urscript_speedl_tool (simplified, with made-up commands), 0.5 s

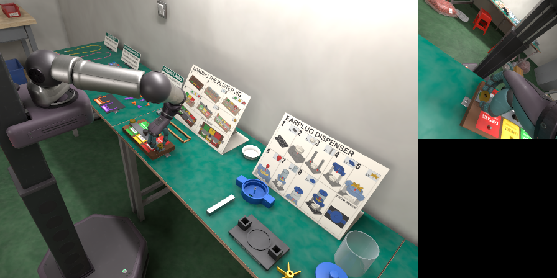R -183 827 993, 0 100 0, -76 0 -65, 26, tips 15 27 124, 23 67 125, 6 68 125, -10 40 66, -22 39 59. Base. Camera 1683, 3 62 79, 100 -5 0

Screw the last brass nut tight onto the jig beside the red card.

speedl(in_tool([0.002, -0.001, -0.001, 0.00, 0.00, 2.04]), a=5)
rq_move(237)
set_thumb([0.002, 0.031, -0.011])
set_index([-0.002, -0.015, -0.005])
set_middle([-0.002, -0.015, -0.005])
set_ring([0.000, 0.000, -0.006])
set_little([0.001, 0.000, -0.002])
set_base([0.000, 0.000, 0.000])
